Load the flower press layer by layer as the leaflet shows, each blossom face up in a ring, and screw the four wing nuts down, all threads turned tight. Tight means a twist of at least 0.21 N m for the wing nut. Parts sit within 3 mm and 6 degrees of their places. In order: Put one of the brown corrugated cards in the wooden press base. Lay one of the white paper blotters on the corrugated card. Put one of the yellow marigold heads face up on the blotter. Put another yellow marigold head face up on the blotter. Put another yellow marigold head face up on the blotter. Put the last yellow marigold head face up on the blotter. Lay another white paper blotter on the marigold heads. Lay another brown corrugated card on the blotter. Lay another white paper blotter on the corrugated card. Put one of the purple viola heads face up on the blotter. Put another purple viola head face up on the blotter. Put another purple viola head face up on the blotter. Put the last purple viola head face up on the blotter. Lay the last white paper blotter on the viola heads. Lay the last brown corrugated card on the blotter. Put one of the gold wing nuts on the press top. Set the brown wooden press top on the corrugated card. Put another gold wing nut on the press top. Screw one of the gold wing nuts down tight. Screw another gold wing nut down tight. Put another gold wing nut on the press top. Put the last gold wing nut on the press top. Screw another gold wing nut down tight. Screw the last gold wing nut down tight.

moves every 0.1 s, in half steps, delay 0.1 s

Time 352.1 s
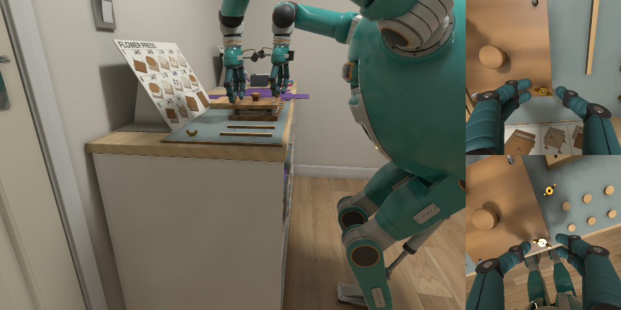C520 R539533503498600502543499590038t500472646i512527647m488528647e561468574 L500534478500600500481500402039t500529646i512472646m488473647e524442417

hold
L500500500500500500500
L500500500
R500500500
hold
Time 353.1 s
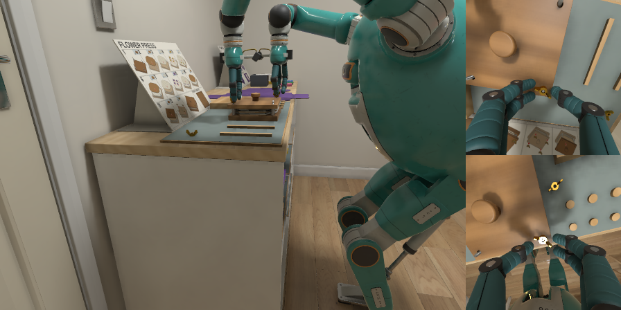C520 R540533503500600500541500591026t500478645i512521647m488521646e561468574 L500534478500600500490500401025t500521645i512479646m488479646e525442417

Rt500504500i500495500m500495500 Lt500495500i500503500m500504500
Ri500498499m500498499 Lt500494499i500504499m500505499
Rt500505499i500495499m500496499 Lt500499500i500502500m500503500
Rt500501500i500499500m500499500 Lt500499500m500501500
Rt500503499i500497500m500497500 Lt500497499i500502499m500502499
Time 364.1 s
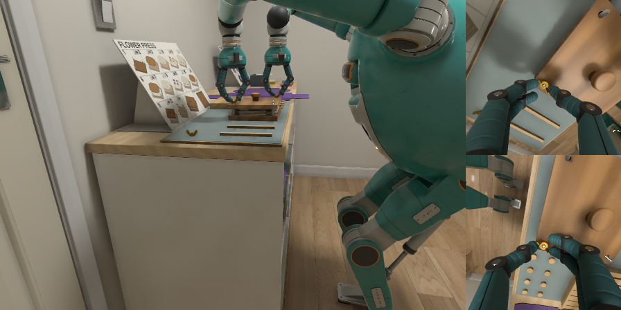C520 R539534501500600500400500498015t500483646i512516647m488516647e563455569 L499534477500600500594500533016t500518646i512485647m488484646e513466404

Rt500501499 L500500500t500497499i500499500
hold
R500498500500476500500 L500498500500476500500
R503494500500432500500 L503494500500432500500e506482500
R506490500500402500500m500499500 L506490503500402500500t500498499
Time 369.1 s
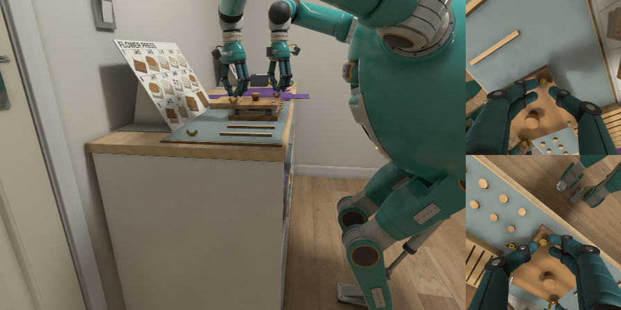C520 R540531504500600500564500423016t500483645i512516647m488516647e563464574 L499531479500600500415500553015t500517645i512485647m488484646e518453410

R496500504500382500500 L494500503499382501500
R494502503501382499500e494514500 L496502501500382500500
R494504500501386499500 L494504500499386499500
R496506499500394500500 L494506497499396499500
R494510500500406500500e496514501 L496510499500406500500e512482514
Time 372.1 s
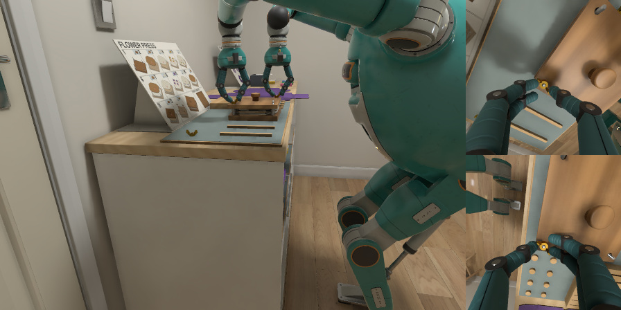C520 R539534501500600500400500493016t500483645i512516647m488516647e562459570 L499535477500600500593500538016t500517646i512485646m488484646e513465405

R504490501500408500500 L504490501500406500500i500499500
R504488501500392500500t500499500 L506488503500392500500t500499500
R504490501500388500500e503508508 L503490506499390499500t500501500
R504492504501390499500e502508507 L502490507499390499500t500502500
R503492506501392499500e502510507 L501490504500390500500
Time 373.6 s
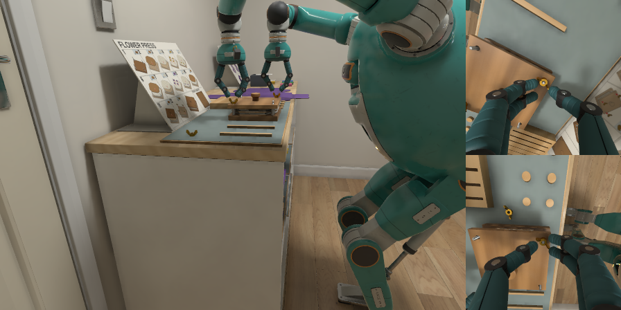C520 R538531504500600500600500508016t500483645i512516647m488516647e562469575 L498531480500600500408500461016t500517645i512484646m488484646e520448413

R497510500500418500500 L496510499499420501500
R497510500500454500500e497508500 L499512499500454500500
R499512499e499498499 L500510500
R501510499501530501500 L503508500500530500500
R504506501501580501500 L504506501500580500500
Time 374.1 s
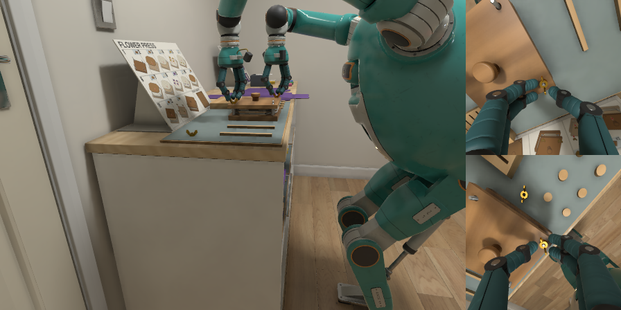C520 R538534504500600500593500537016t500483645i512516647m488516647e561471575 L498534479500600500423500436016t500517645i512484646m488484646e521447415

R506502503500610500500 L504504501500610500500
R506500500500618500500e506486500 L504502501500618500500e487522487
R506500497500618500500 L506500500501618499500
R506500497500618500500e503484497 L507500498501618499500
R504500496500618500500t500501500 L506500497501618501500i500501500
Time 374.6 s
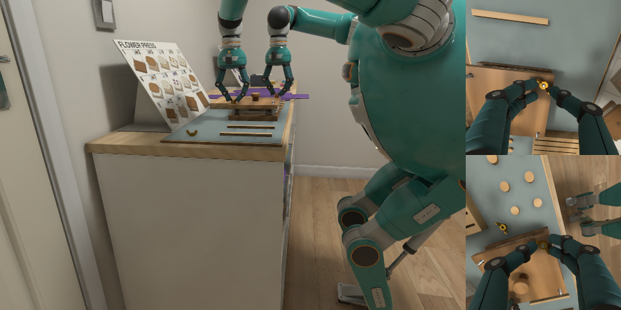C520 R539534504500600500576500435017t500482645i512516647m488516647e562468574 L499535480500600500407500538017t500518645i512483646m488484646e517454411

R504500496500620500500 L504500496501618501500t500499500e491518486
R503500494501620501500 L504500496500618500500i500502500
R500502494501618501500t500502500e498482493 L503500494500620500500
R500500494499618501500 L501502493503620500500t500498500i500502500
R498500493499620501500 L500500494503618500500i500502500e493518487
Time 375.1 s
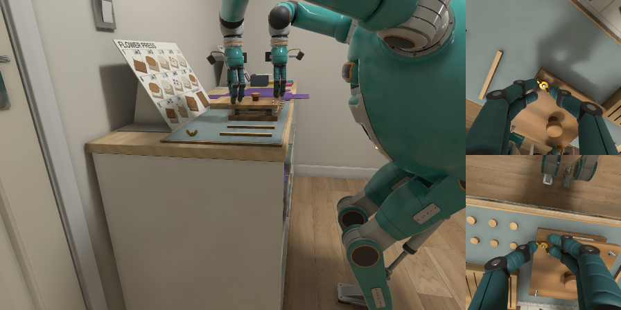C520 R540534502500600500475500403016t500482646i512516647m488516647e561464573 L500535478500600500494500600017t500518646i512484647m488484646e515460407

R497500494500618500500 L500500494500618500500
R496500496500618500500e500482492 L497500494500618500500
R496500496499618501500 L496500496501618501500
R494500497499618501500t500502499 L494500494501618501500e496514493
R496498499500560500500 L497498497500560500500
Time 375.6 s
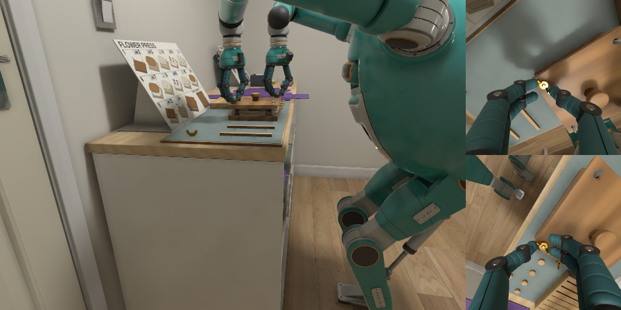C520 R539534501500600500402500481016t500483646i512516647m488516647e561461571 L499535477500600500587500549016t500518646i512484647m488484646e513465405

R500494500500468500500 L500494500500468500500
R504490501500410500500e501504501 L504490501500410500500i500500499
R506490503500392500500e503506506 L504490504499390499500
R506490503500388500500t500499500e503506506 L503490506499388499500t500501500i500499500
R504490504501388499500e502508507 L503490506500390500500
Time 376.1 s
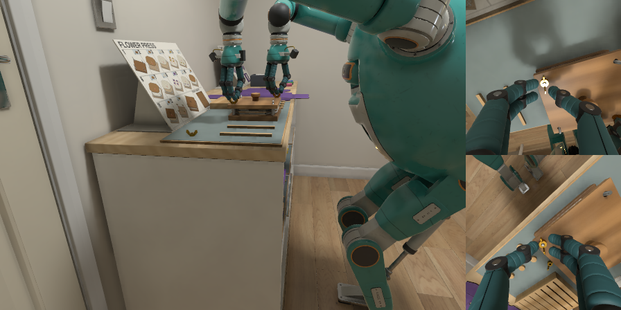C520 R540532502500600500437500422015t500484645i512516647m488516647e562462572 L500532478500600500535500594015t500517646i512485646m488484646e514461406

R503490506501390499500e502510507 L503492506500390500500
R500494506500388500500e502514507 L500494506499388499500
R500500506500384500500 L499498507499384499500
R500500506500382500500 L497500506497382500500e512476517
R497500506501382499500e500510506 L496500504499382501500
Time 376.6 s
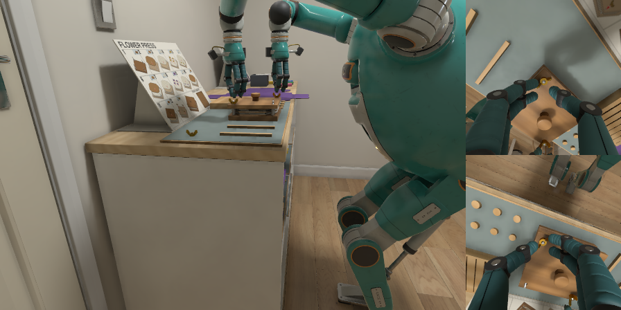C520 R540531503499600500539500408016t500483645i512516647m488516647e562466574 L500531479500600500434500575016t500517646i512484647m488484646e517455409

R496500504501380499500 L496498504500382500500
R496500504500380500500 L494500503500382500500
R494502503499382499500 L493502502499380499500
R496502501501384499500e496512501 L494502500499384499500e514476517
R496506499500394500500 L496506499500394500500
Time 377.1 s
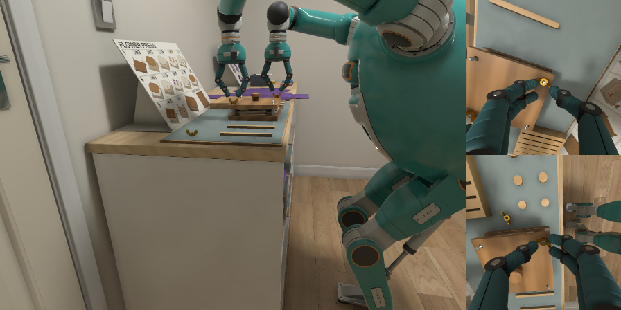C520 R539531504500600500600500495016t500483645i512516647m488516647e561470575 L498531480500600500403500474016t500518646i512484647m488484646e520448413

R496508499500404500500 L497508497499404501500
R496510501500430500500 L497510497500430500500
R497512500500466500500 L497510500500466500500
R500512500500496500500 L500512500500496500500
R503508500500544500500e503490500 L501510501500546500500
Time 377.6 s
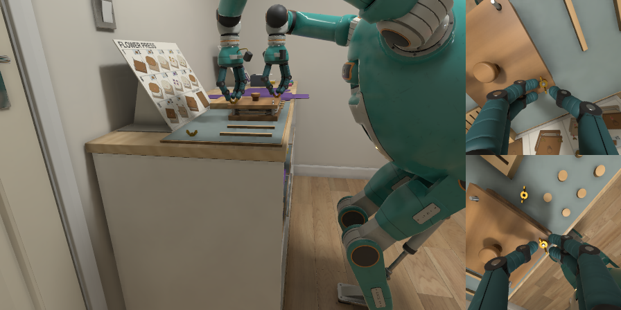C520 R538534504500600500590500544016t500483645i512516647m488516647e560474575 L498534479500600500428500430016t500518646i512484647m488484646e522446415

R504506501500592500500e504484499 L504504501500592500500
R506502500501614501500 L504502501500614500500
R507500498501618501500 L506502500500618500500
R506500497500618500500e503486497 L507500498501618499500t500499500e488520486
R504500496499620501500t500501500 L507500498501618499500
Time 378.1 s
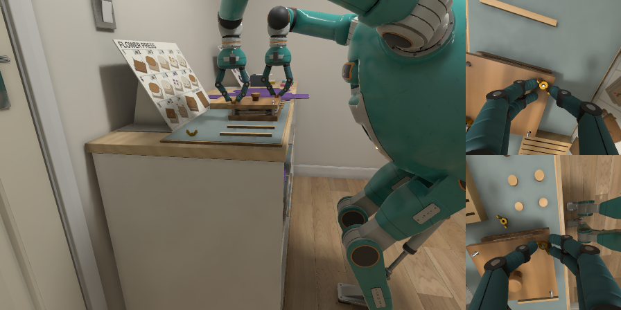C520 R539534504500600500586500448017t500482645i512516647m488516647e561470575 L499535480500600500403500523017t500518646i512483647m488484646e518453412

R504500496499620501500 L506500497501620501500i500501500
R504500496500620500500e500486494 L504500496501620501500t500498499
R503500494500620500500 L503500494501618501500
R500500494500618500500e498484493 L503500494500618500500e494514489
R500500494500618500500t500502500 L501500493500618500500t500498499i500502499
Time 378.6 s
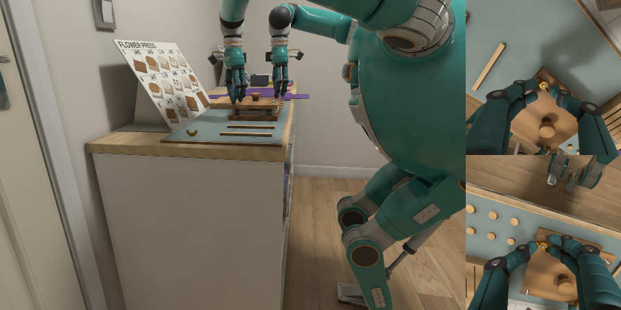C520 R540534503500600500490500401017t500482646i512516647m488516647e561466573 L500535478500600500479500598017t500518646i512483647m488484646e515458408

R497500494500618500500 L498500493500618500500
R497500494499620501500e500484492 L497500494501620499500t500497499
R496500496499620501500 L497500494503620500500
R494500497500618500500 L496500496501618501500e496514490
R494502497500612500500 L496500496500612500500
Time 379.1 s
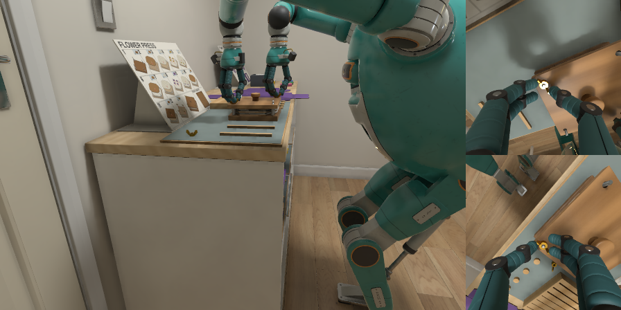C520 R539534502500600500406500466016t500483646i512516647m488516647e561463571 L500535477500600500579500562016t500517645i512484646m488484646e513464405

R496500499501574501500e500488494 L497500497500574500500i500501500
R499500499500528500500 L499500499500528500500
L499500499
Rt500501499 L499500499500500500500
Li500499500
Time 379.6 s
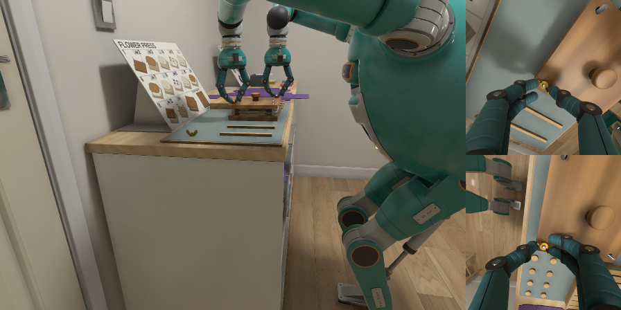C520 R539535501500600500400500498016t500483646i512516647m488516647e561462571 L499535477500600500594500533016t500517645i512485646m488484646e513465405

R500500500500496500500 L500500500500496500500
R500496500500460500500 L501496501500460500500
R503492500500420500500 L503492500500418500500t500498500e506480506
R504492501500400500500 L504490501500400500500e507476507
R506490503500396500500 L504490504500396500500t500501500e507478507
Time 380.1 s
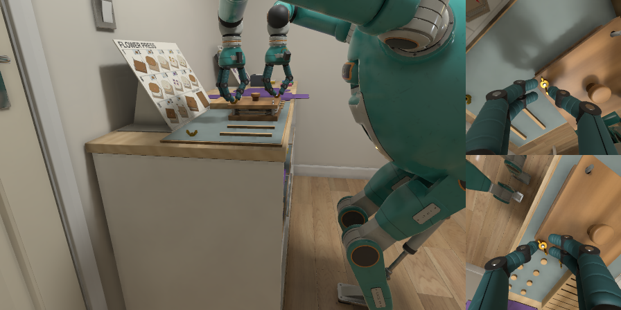C520 R539533501500600500413500450015t500484645i512516647m488516647e561463572 L500533477500600500567500574014t500515645i512484646m488484646e514462405

R501490504500398500500t500499500 L502492507500398500500t500502500e507480510
R497492506500402500500 L497492506499402499500e507482510
R494494506501402499500 L494494503499402499500e507482510
R492494503501398499500 L490494502500398500500
R492498500500394500500e496510499 L491496497500396500500
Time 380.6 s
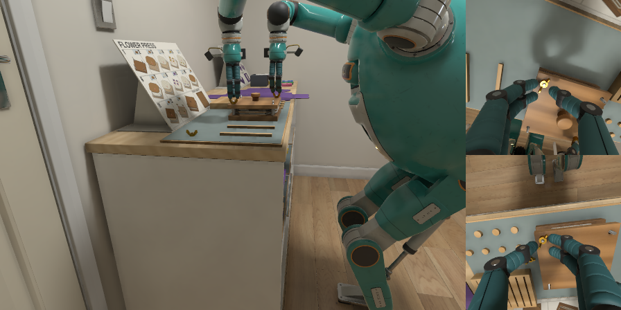C520 R538531503500600500491500400016t500483645i512516647m488516647e561466573 L499531478500600500478500597016t500517645i512484646m488484646e516457407

R493500496500394500500 L494498494499394499500
R497500494500394500500 L497500494499394499500
R500500494501394499500e494512497 L501500496499396501500e511474505
R504500496501394499500 L506500497499396501500
R506500497500396500500 L507500498499396499500
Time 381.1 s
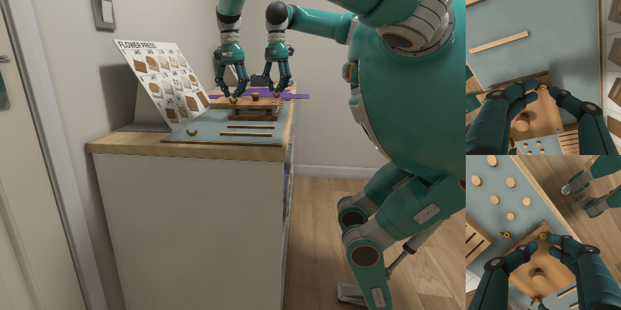C520 R538531501500600500579500439016t500483645i512516647m488516647e559469572 L498531477499600500406499534016t500517645i512484646m488484646e518451409

R504502499500426500500 L503500500499426499500
R500500500500470500500 L500500500500468500500
hold
hold
R500500500500500500500
